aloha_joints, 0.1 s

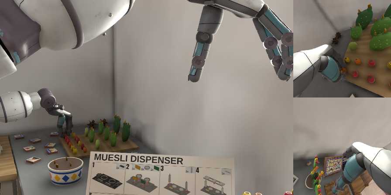R joints 71 69 -32 92 47 -91 42, 697 -651 560, 8 -6 -99, 80 -59 10, 119, tips 21 -14 152, 30 130 154, 6 130 155. L joints 6 36 17 93 15 -69 36, 544 688 45, -1 1 -100, -69 -72 0, 20, tips 22 -37 154, 34 -76 155, 9 -78 155. Torso joints 558. Camera 363 -1115 629, 34 92 -21, 94 -35 1
[0.101, 0.636, 0.293, 1.615, 0.253, -1.196, 0.637, 0.16, 0.022, -0.037, 0.154, 0.034, -0.076, 0.155, 0.009, -0.078, 0.155, 1.233, 1.196, -0.552, 1.602, 0.820, -1.590, 0.734, 1.00, 0.021, -0.014, 0.152, 0.030, 0.130, 0.154, 0.006, 0.130, 0.155, 0.558]

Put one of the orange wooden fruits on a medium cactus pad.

[0.101, 0.633, 0.291, 1.608, 0.250, -1.186, 0.637, 0.08, 0.022, -0.043, 0.154, 0.034, -0.070, 0.155, 0.009, -0.072, 0.155, 1.233, 1.196, -0.552, 1.602, 0.819, -1.590, 0.734, 1.00, 0.021, -0.014, 0.152, 0.030, 0.130, 0.154, 0.006, 0.130, 0.155, 0.558]
